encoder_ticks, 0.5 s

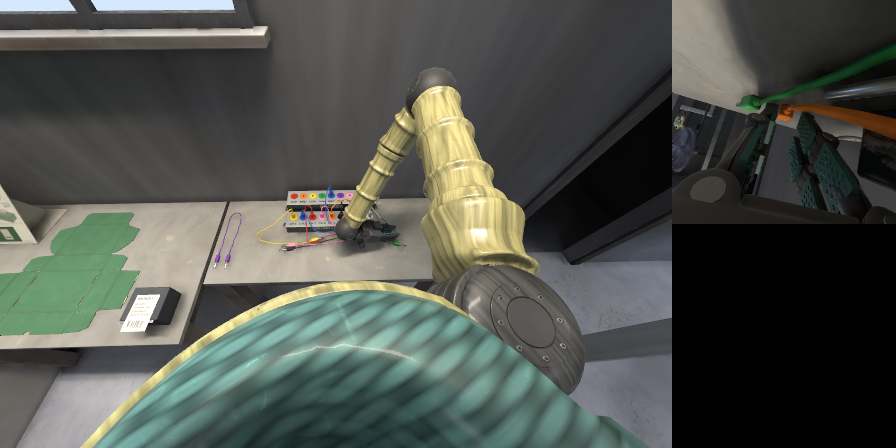R joints 98 37 18 116 72 90 -170, 446 -507 32, -23 -85 -47, 96 -27 0, 25. Torso joints 817. Base. Head -30 54. Camera 113 -39 835, 50 -29 -81, -51 -86 0
3167,2473,2256,3365,2865,3069,117,25,817,0,0,2048,1701,2667

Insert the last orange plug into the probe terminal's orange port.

3161,2470,2257,3359,2863,3067,123,25,816,0,0,2048,1703,2666
